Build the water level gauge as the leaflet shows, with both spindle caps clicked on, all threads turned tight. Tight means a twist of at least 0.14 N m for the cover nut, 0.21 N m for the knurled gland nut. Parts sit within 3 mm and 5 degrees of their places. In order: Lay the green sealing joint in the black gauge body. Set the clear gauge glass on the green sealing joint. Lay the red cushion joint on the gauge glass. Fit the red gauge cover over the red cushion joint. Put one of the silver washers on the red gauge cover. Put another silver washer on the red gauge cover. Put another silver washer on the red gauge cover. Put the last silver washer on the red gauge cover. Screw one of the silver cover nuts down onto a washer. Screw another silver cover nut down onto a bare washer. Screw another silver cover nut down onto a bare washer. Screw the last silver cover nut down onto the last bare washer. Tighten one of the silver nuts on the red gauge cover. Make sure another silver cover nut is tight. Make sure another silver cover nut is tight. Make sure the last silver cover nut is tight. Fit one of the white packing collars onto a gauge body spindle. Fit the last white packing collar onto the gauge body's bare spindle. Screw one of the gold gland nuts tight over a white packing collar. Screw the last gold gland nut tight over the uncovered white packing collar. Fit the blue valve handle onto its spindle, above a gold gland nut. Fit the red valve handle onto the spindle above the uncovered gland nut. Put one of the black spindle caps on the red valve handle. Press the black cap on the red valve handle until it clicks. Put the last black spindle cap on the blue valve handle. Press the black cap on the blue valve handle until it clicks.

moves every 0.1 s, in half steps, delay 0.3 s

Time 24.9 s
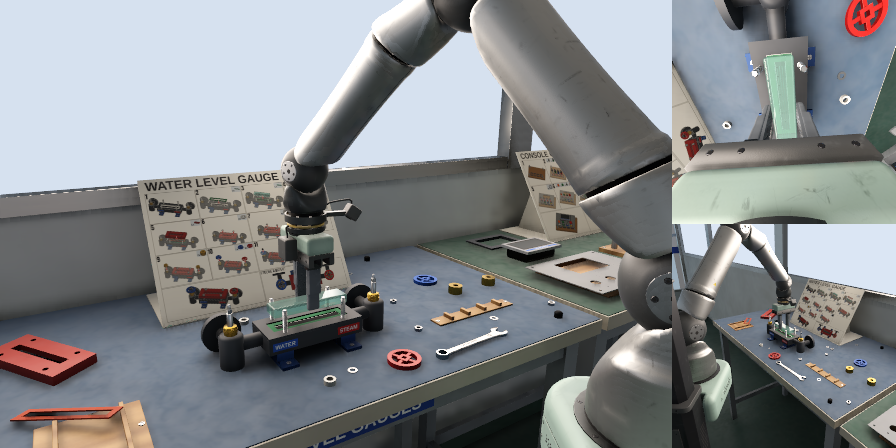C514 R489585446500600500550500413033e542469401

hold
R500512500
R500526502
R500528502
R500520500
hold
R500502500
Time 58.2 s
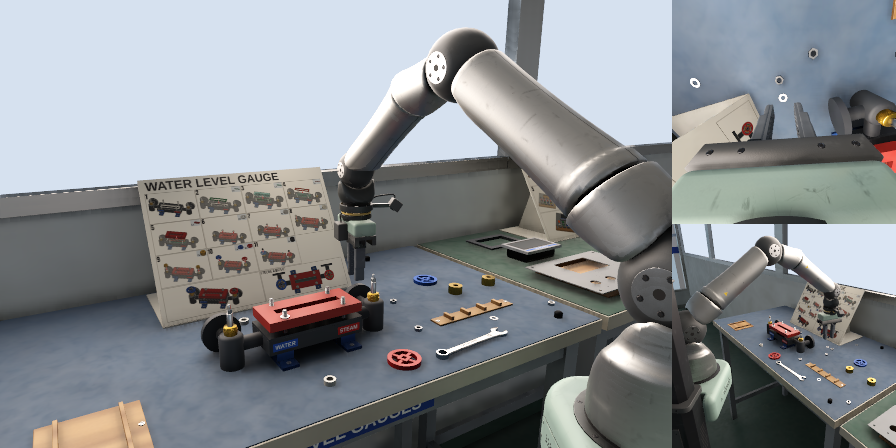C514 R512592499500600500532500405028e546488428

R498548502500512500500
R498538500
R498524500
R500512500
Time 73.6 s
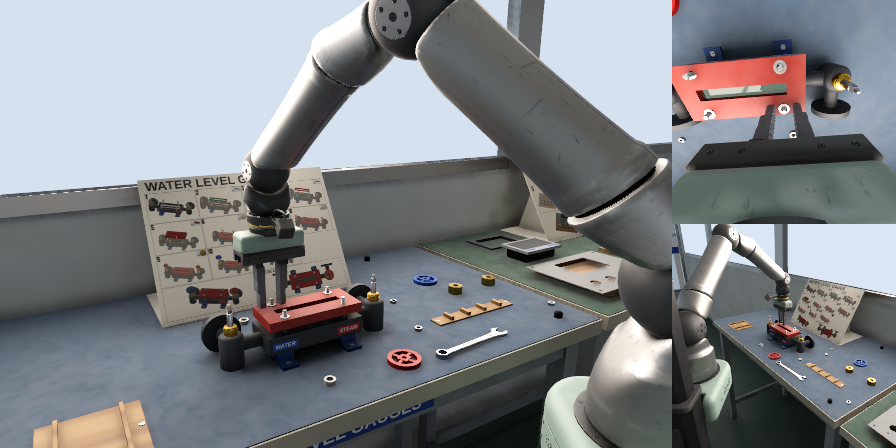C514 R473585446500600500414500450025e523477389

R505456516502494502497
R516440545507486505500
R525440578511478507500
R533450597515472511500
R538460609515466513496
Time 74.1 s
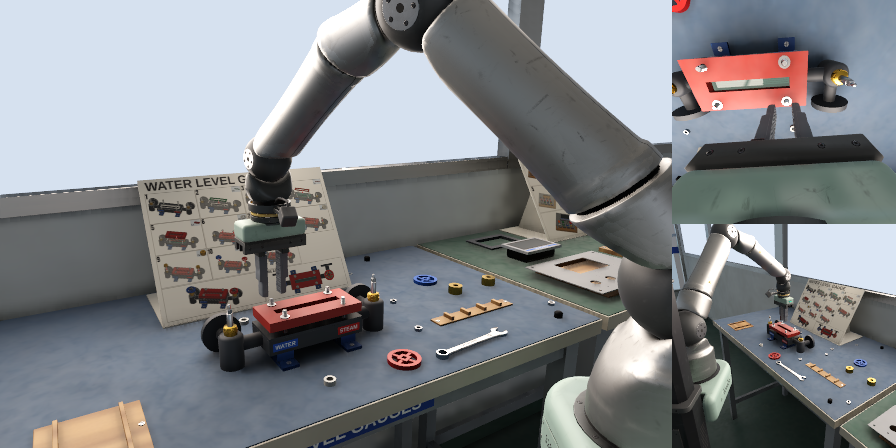C514 R474579449499600501415500447022e525475388

R538466615515464515500
R536470615514466517500
R538470613514466517500
R538472613514466517495
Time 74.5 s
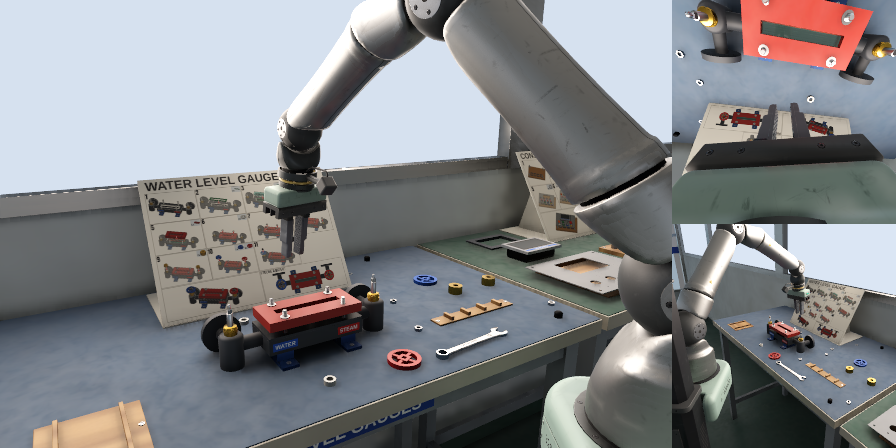C514 R482568471489599511430500429018e533472396

R536472611512466519500
R538470613510464519500
R538470613508464519500
R536474609508466521496
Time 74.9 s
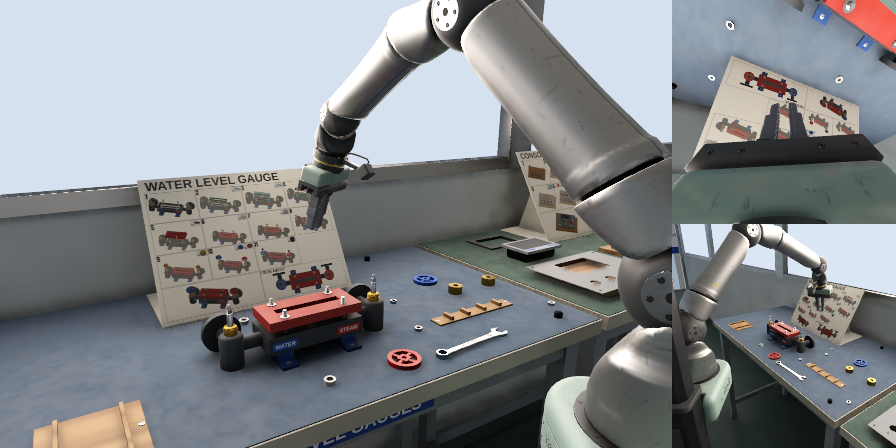C514 R490562496473595515451500413013e544473410

R535486601506468522500
R533500593504470520500
R527532580503474516500
R522570562503480512500
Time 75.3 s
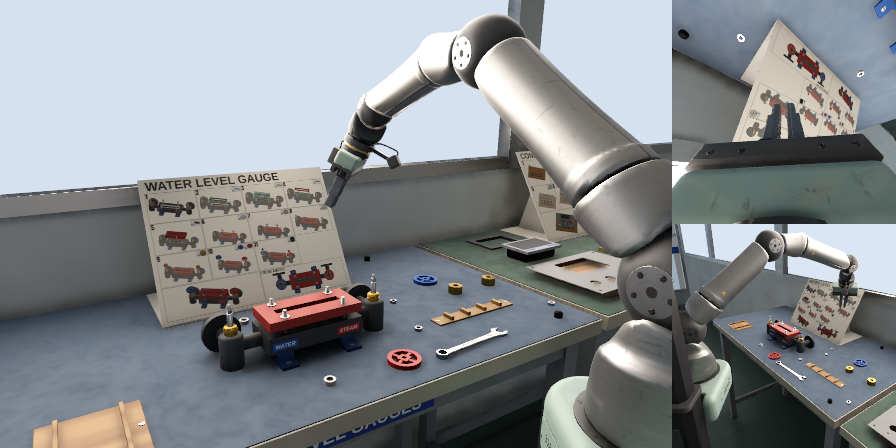C514 R499555521455589511476500403008e555484429

R512598539501488508500
R504614518500494504500
R498610504
R498598502
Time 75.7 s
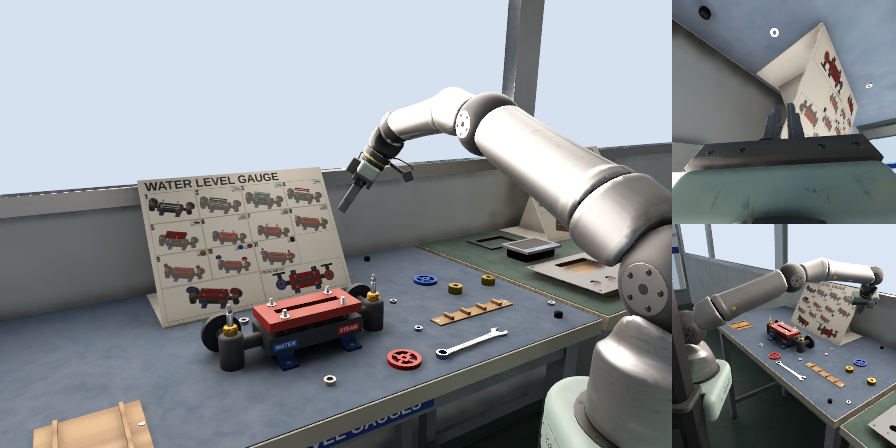C514 R505566537445583503494500400008e562509447

R500576500
R500552500
R500528500
hold
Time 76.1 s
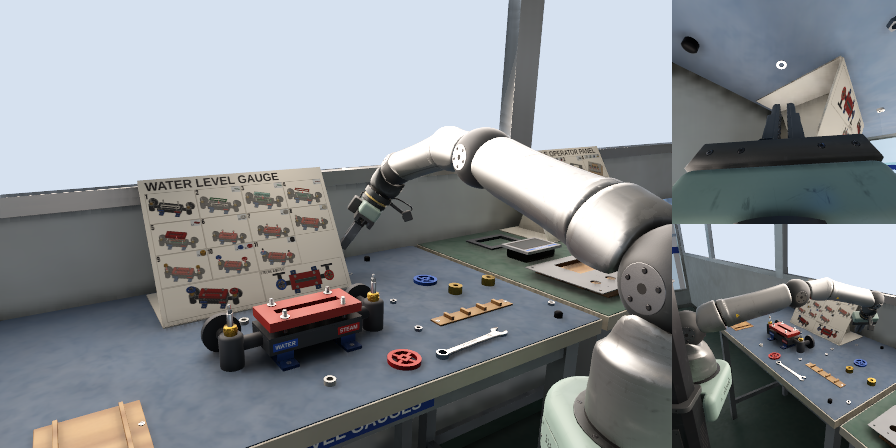C514 R505589538444583502496500400008e562523451

hold
hold
hold
hold
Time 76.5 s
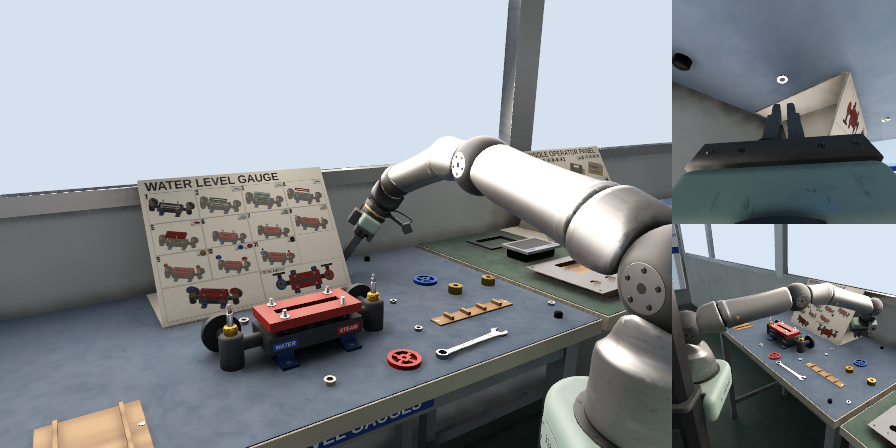C514 R505594538444583503495500400008e562526452

hold
R498522498
R496542498
R496546500
R500534500
R508518499
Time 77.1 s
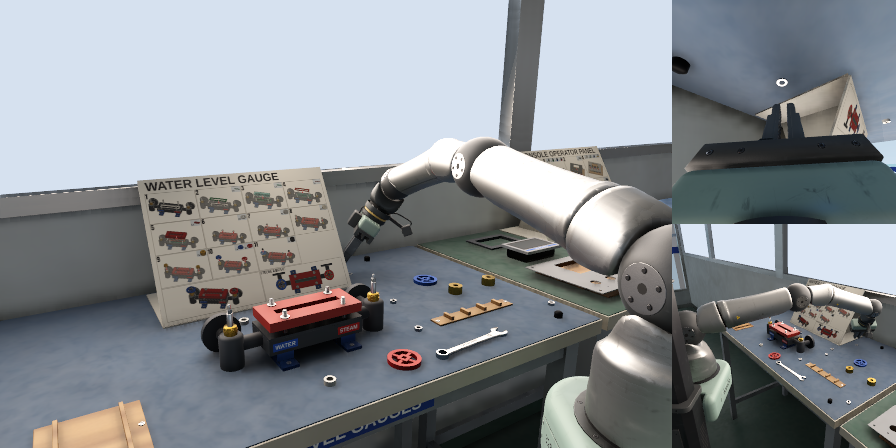C514 R505597538444583503495500400008e562527452

R514506501
R522502500500502500500
R528502499500506500500
R536502499500518496500
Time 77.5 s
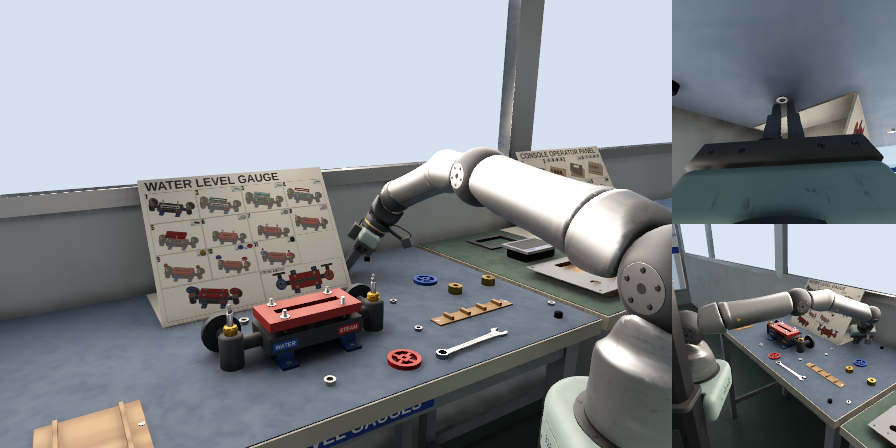C514 R505603538444583503495500400008e562531452

R540504498497530490500e501434484
R544504494497536486500e488432479
R545504492497540484497
R547504488495542484500
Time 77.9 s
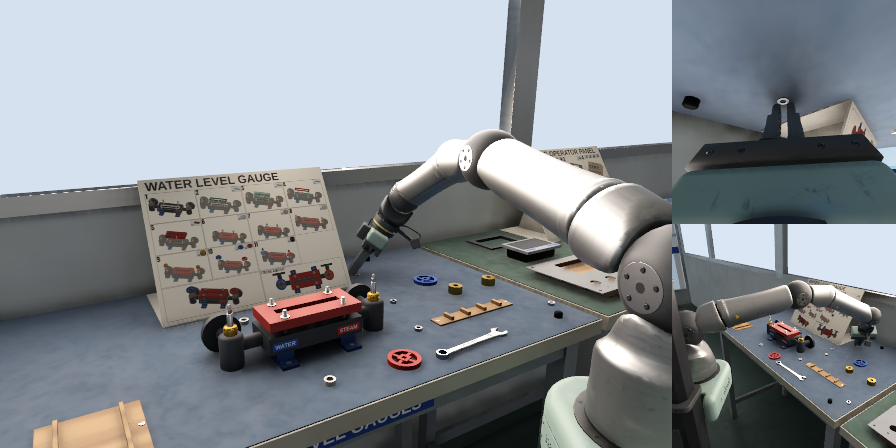C514 R512603538446584508485500401008e565524452

R545504486493542485508
R541504484491538485500
R533504485493532489500
R517504490495518494500
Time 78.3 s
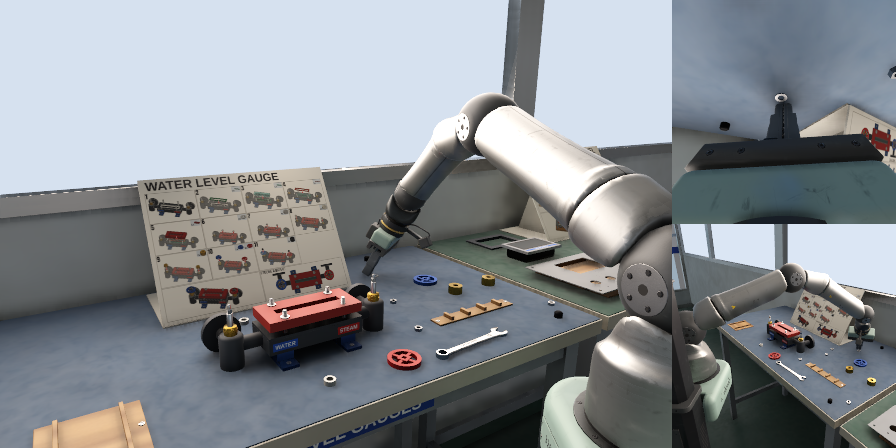C514 R521603536460589520456500410000e562509447

R506502495498506498500
R496498502
R490494505
hold
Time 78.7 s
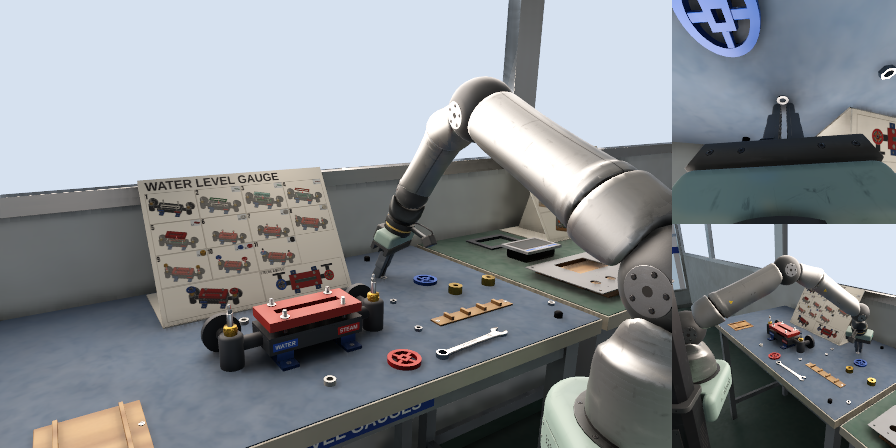C514 R527603533470593523439500420007e558504443

R496496500
hold
hold
hold
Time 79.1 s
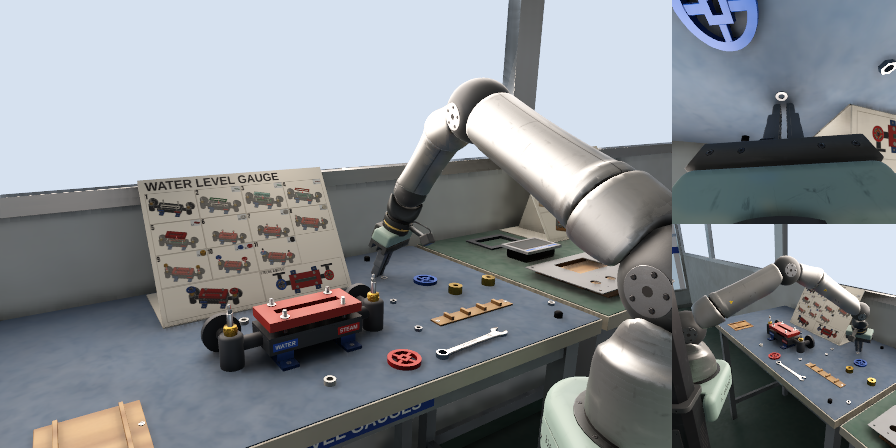C514 R526603534470593522439500420007e557504443

hold
R500480500500500498500
R502458500498500496510
R506442495489500485500
R513442491479500472516
R515460487475500466500
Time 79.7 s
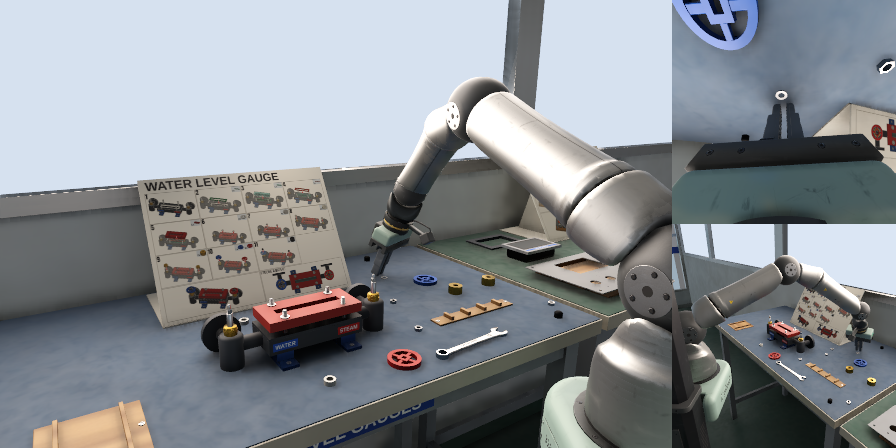C514 R526601534471593522439500420007e557503442

R517484486475500466500
R511510491482500476500
R505522493489500487500
R506516497495500494500
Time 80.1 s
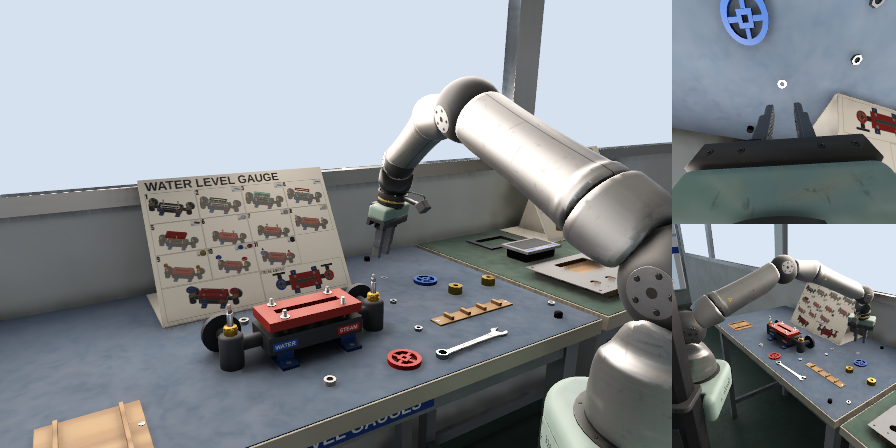C514 R529589532487599510439500420027e551505441

R502506500498500498503
R500500500500500500500
hold
hold
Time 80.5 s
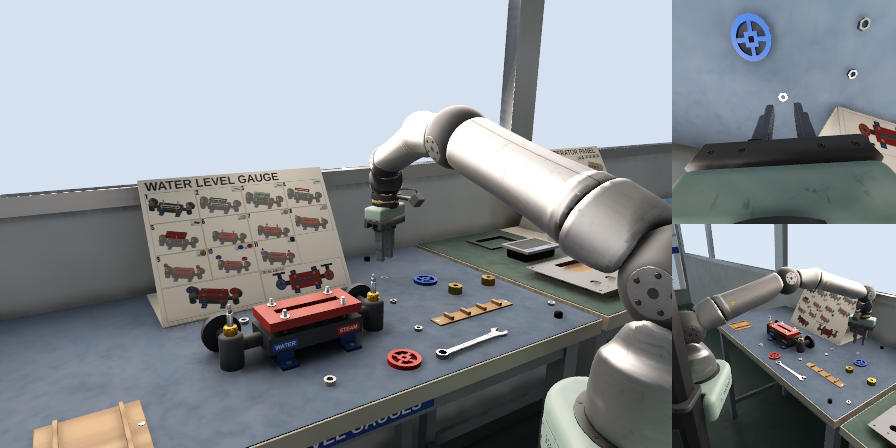C514 R530592530500600500439500420027e549514444

hold
hold
R500518500
R500536502
R500548502
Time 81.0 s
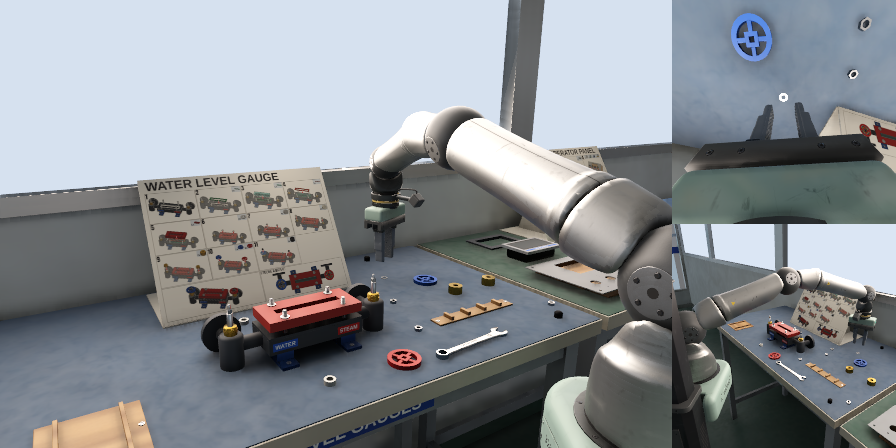C514 R530592530500600500439500420030e549514444

R500548500
R500538500
R500524500
R500510500
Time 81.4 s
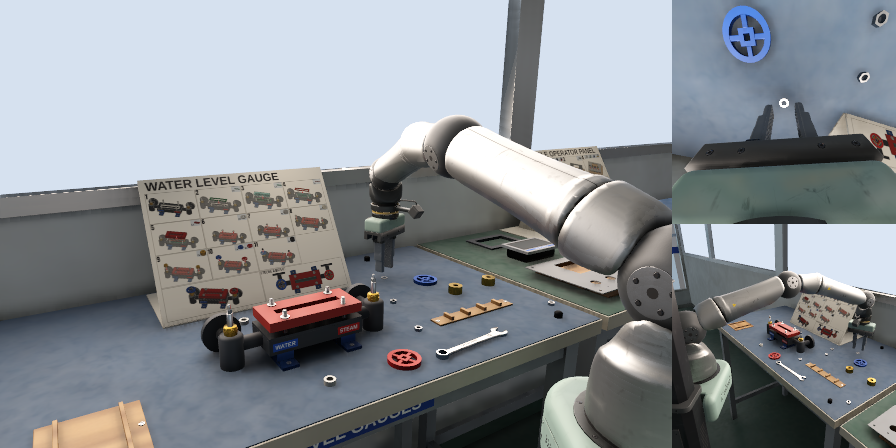C514 R531600531500600500439500420030e549518445

hold
hold
R500502500500500500479
hold
hold
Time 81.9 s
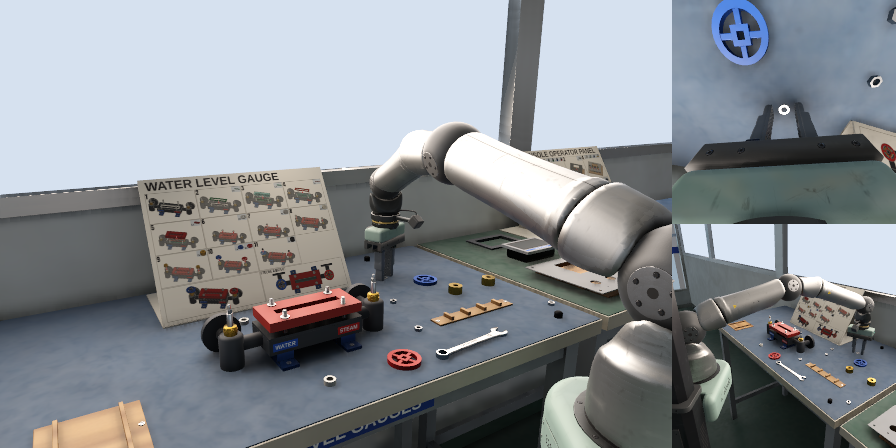C514 R531604531500600500439500420030e549520446

hold
hold
hold
R497482494
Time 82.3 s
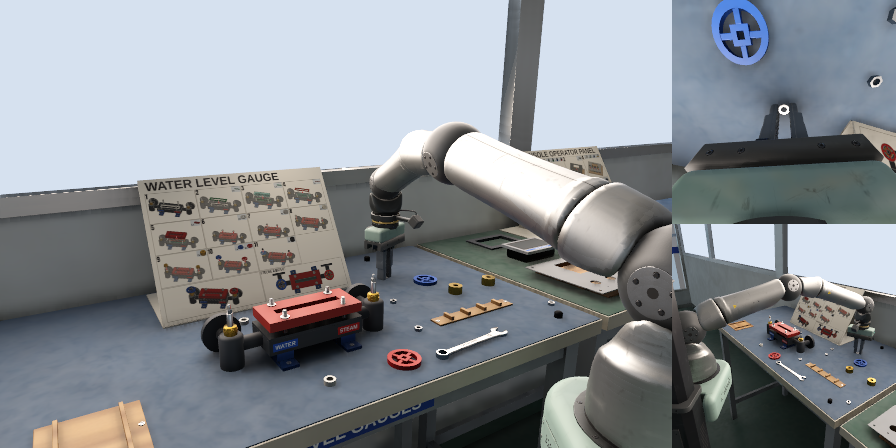C514 R531604531500600500439500420014e549520446

R495458484
R486440459
R478440430
R469448406
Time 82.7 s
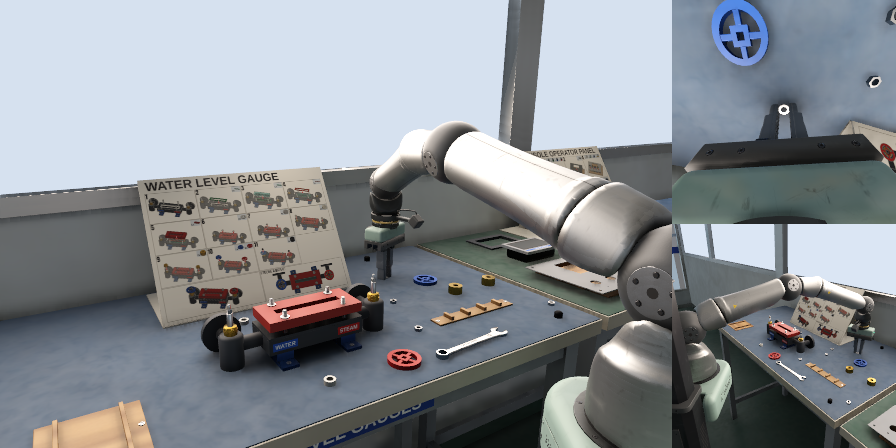C514 R530603530500600500439500420014e549519445

R468460394e467402421
R466468391
R464472389
R466474389
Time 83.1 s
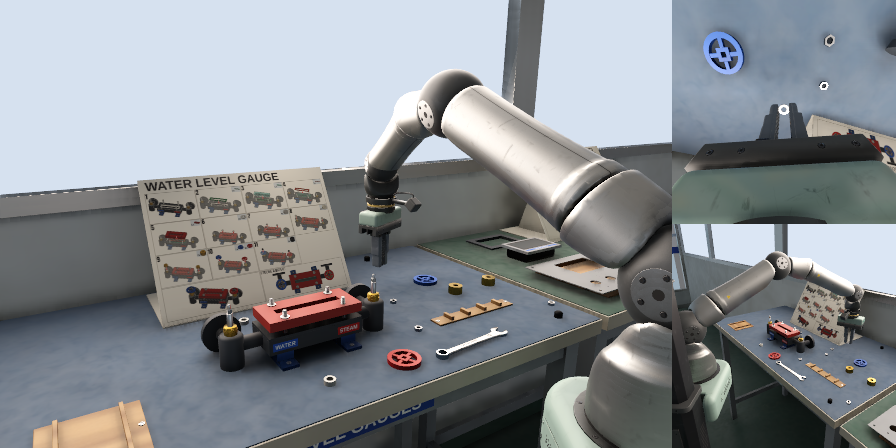C514 R526591516500600501439500420014e544498434

R466472389
R466472389
R464474389
R464476389
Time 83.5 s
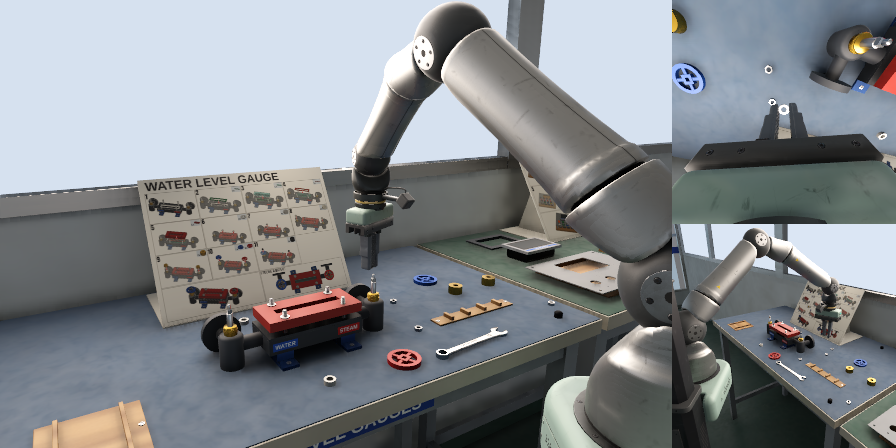C514 R518584491500600501439500420014e539480415

R466476391
R469482402
R475492418
R483508447
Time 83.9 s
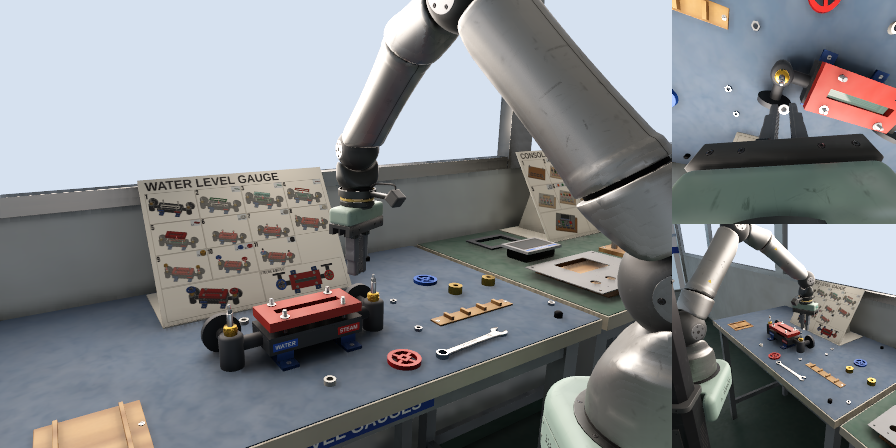C514 R510578466500600501439500420014e540468398

R492516473
R495512490
hold
hold
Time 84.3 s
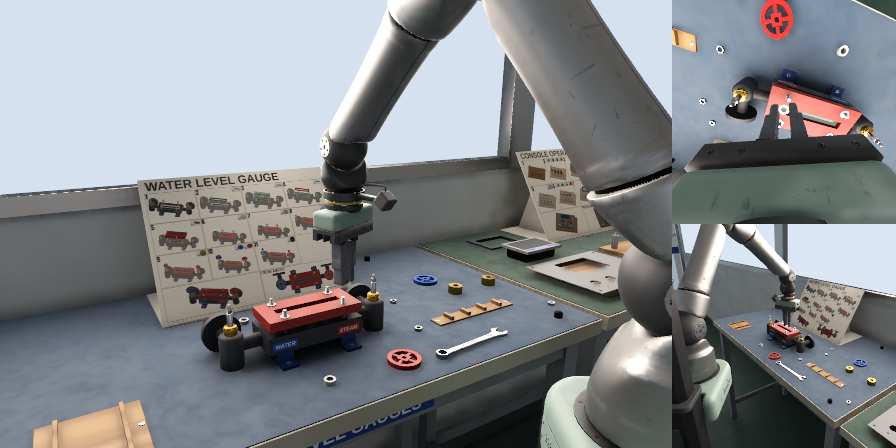C514 R505577449500600501439500421014e542463387

hold
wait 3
R500510500
R502520500
R502520500
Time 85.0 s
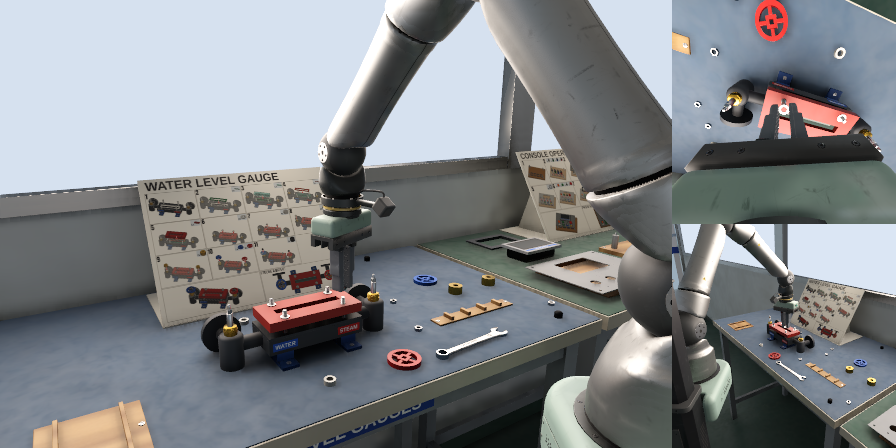C514 R504578447500600500439500420014e541463387

R500514500
R498508500
R498504500
R500502500
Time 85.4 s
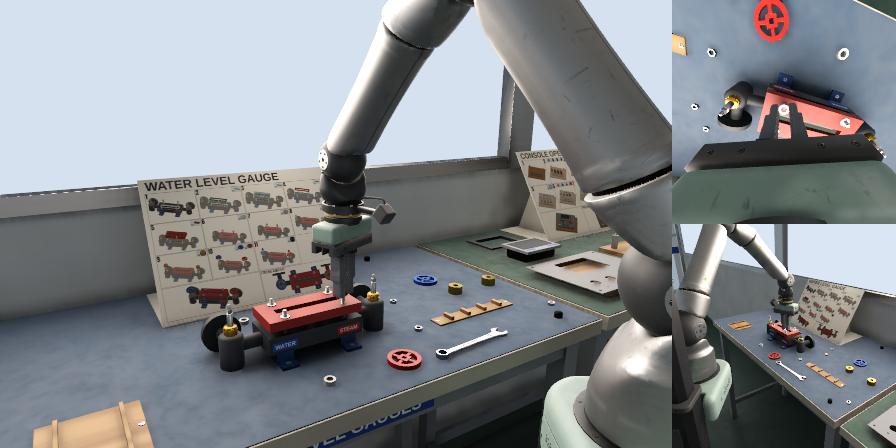C514 R504581447500600500439500420014e540464388

R500502498
R502502498
hold
R502500500
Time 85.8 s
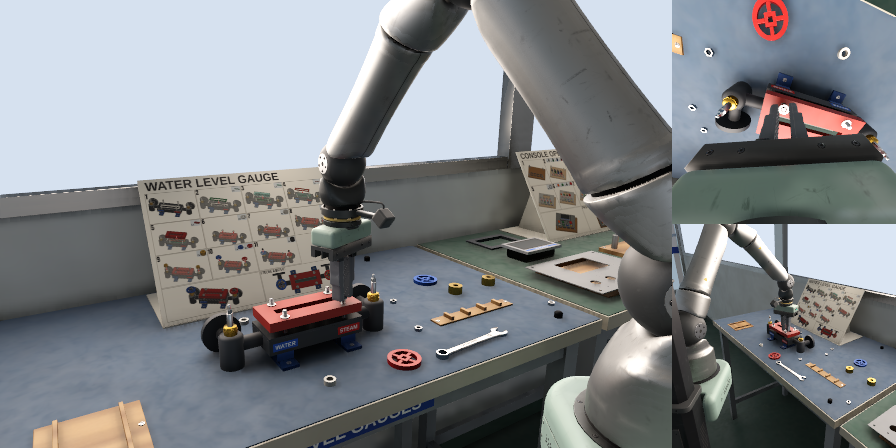C514 R504583447500600500439500420014e539464389

R502502502
R500502502
hold
hold
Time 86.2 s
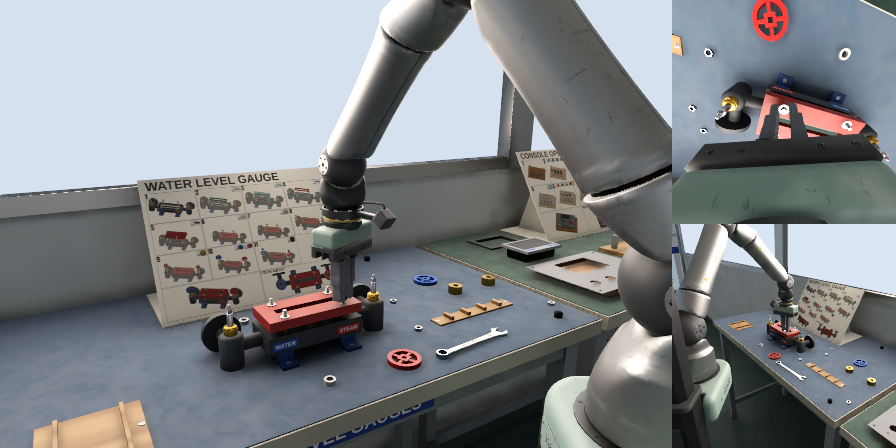C514 R504583447500600500439500420014e540464389

R500508500
R500516500500500500511
R500512500
hold
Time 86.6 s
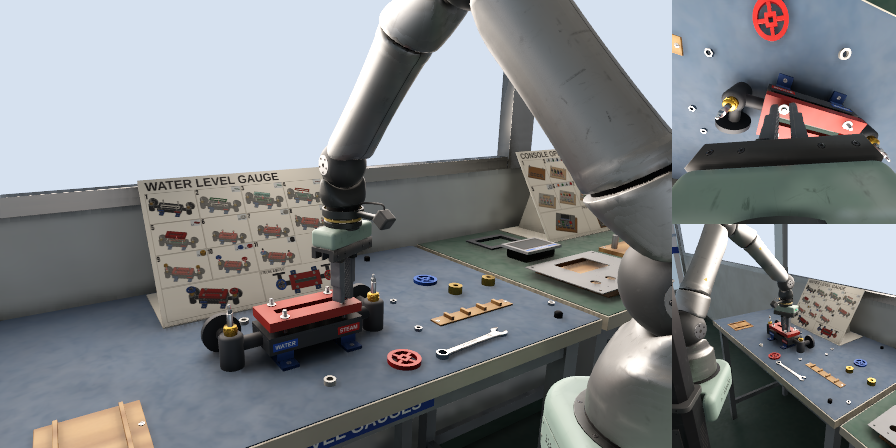C514 R504583447500600500439500420014e539465389

hold
R506480501
R517460507
R548460516
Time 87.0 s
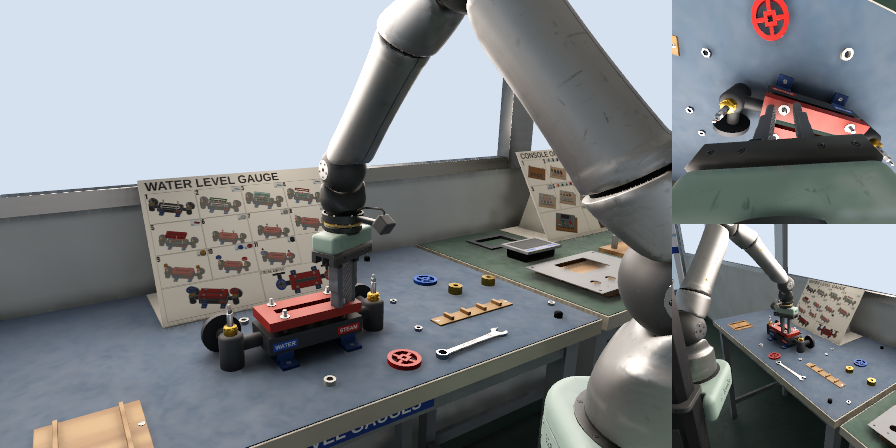C514 R504585447500600500439500420025e538465390

R579476529500500500503
R602498537
R610518540
R602538537e515508537
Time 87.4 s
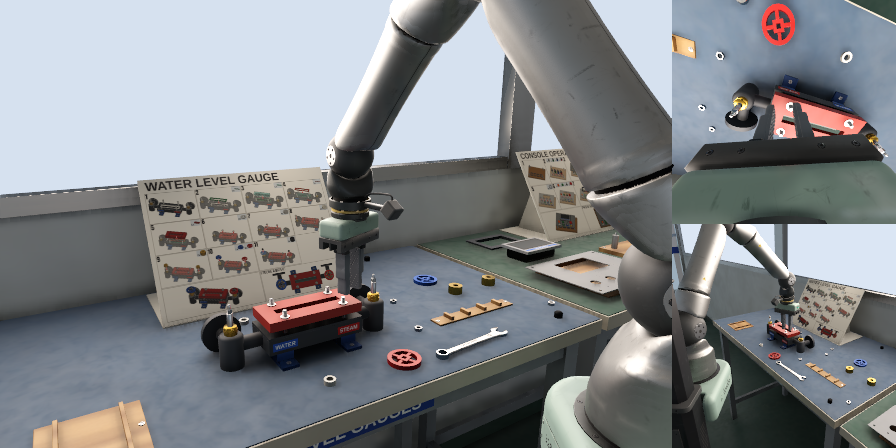C514 R509579449500600500439500420025e543462388

R587552530
R552552517
R523544508
R506526501
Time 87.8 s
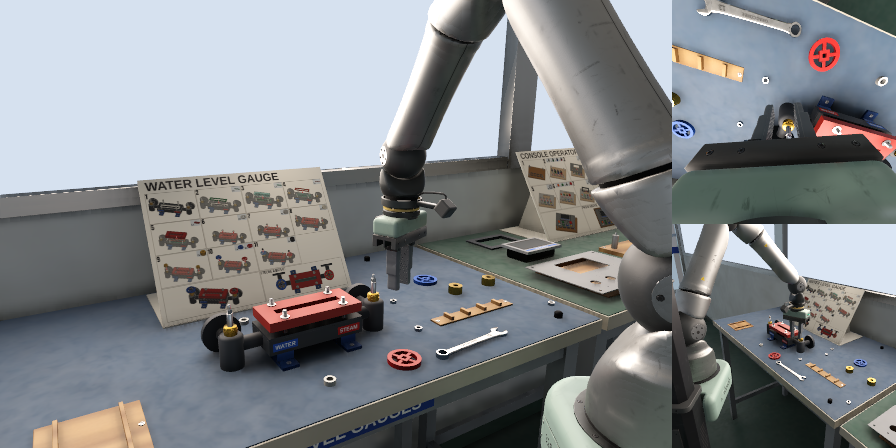C514 R532582457500600500439500420028e550461394

R502508500
hold
hold
hold
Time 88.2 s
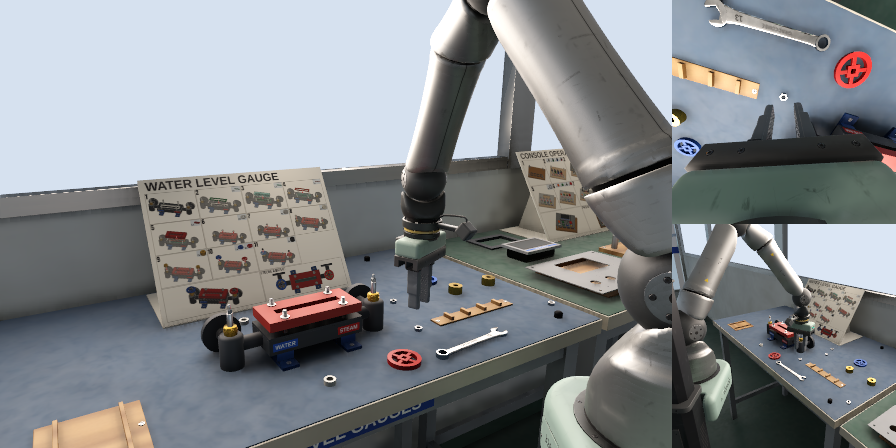C514 R540591460500600500439500420028e550464401

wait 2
R500514500500484500500
R500532500500468500500
R500544502500462500500
R500548500500466500500
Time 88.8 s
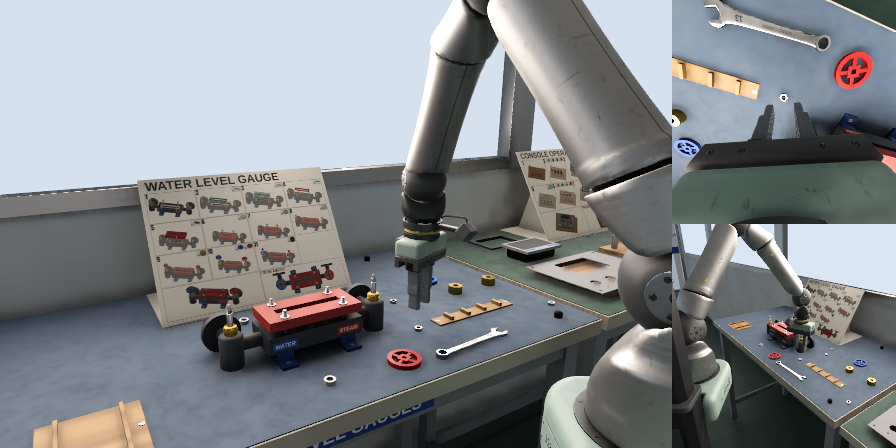C514 R540591460500600500439500420028e550464401

R500540500500480500500
R500526500
R500512500
R500504500500500500500
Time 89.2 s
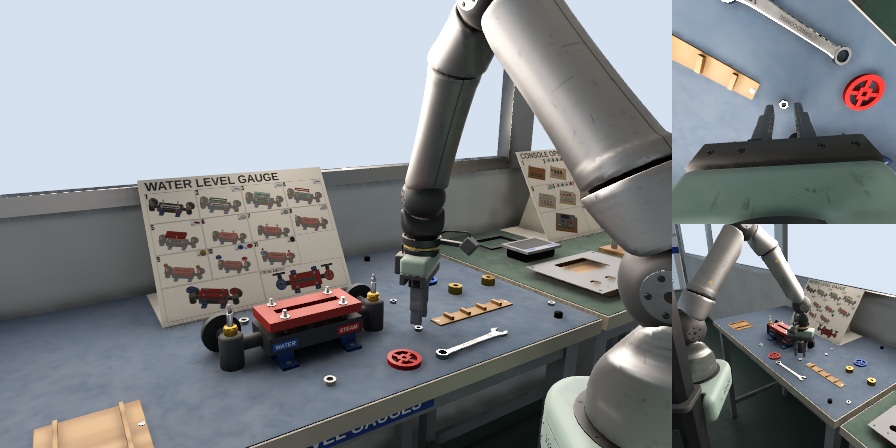C514 R540600460500600500462500408028e550468408

hold
R500500500500500500472
hold
hold
